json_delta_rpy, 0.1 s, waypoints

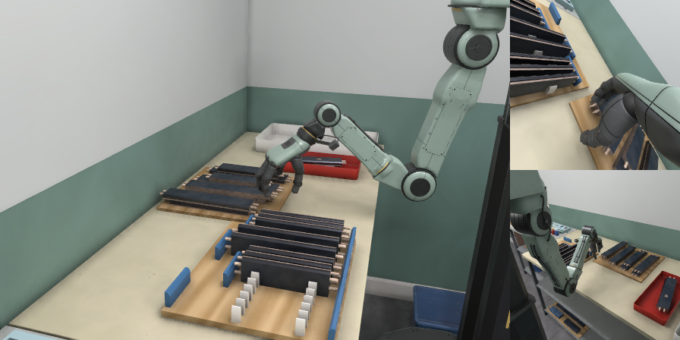R 570 98 920, 8 -11 -99, 89 45 2, 73, tips 20 10 149, 31 102 150, 8 102 150, -13 48 80. Base. Camera 416 1432 1443, 16 -93 -33, -98 -18 2

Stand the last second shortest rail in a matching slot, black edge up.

{"arm": {"position": {"x": 36.7, "y": -70.9, "z": -7.6}, "rotation": {"roll": 0.8, "pitch": 0.7, "yaw": -27.9}, "grip": 0.65, "thumb": {"thumb_x": 0.1, "thumb_y": -0.8, "thumb_z": 0.0}, "index": {"index_x": 0.0, "index_y": 0.6, "index_z": 0.0}, "middle": {"middle_x": 0.0, "middle_y": 0.7, "middle_z": 0.0}, "ring": {"ring_x": 0.0, "ring_y": 0.0, "ring_z": 0.1}}}
